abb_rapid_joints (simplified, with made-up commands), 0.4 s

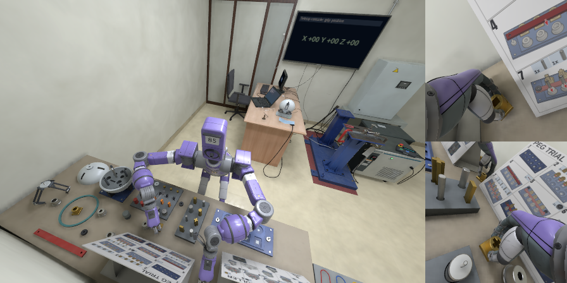R joints 116 78 -77 121 81 -57 13, 500 -248 30, 0 0 -100, 85 53 0, 28, tips 15 25 124, 24 68 125, 6 68 125, -10 41 59. L joints 127 28 -90 88 57 -74 68, 659 68 30, 0 0 -100, -100 -4 0, 28, tips 15 -25 124, 24 -68 125, 6 -68 125, -10 -40 59. Torso joints 255. Base. Camera 825 91 1000, -77 -12 -63, -20 98 6
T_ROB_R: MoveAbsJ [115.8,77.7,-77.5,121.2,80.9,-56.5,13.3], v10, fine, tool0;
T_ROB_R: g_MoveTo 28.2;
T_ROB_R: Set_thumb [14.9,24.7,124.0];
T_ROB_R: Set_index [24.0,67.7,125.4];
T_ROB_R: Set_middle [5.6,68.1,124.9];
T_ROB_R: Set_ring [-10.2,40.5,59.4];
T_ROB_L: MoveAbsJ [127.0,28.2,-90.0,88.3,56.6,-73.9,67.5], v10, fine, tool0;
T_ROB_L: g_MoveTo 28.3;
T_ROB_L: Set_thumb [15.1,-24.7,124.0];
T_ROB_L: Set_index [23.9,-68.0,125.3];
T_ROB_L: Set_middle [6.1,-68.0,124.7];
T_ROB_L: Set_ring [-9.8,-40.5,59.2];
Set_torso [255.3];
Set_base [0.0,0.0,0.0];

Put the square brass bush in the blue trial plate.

T_ROB_R: MoveAbsJ [120.5,76.3,-72.9,120.6,85.4,-64.3,14.7], v150, fine, tool0;
T_ROB_R: g_MoveTo 13.5;
T_ROB_R: Set_thumb [16.9,44.6,118.7];
T_ROB_R: Set_index [21.9,56.5,123.1];
T_ROB_R: Set_middle [5.4,58.8,121.7];
T_ROB_R: Set_ring [-10.3,42.3,55.8];
T_ROB_L: MoveAbsJ [131.5,27.6,-86.5,87.2,60.8,-78.8,64.0], v150, fine, tool0;
T_ROB_L: g_MoveTo 13.4;
T_ROB_L: Set_thumb [17.0,-44.5,118.8];
T_ROB_L: Set_index [22.2,-56.3,122.3];
T_ROB_L: Set_middle [5.9,-58.8,121.7];
T_ROB_L: Set_ring [-9.8,-41.5,57.2];
Set_base [-0.1,0.0,0.0];
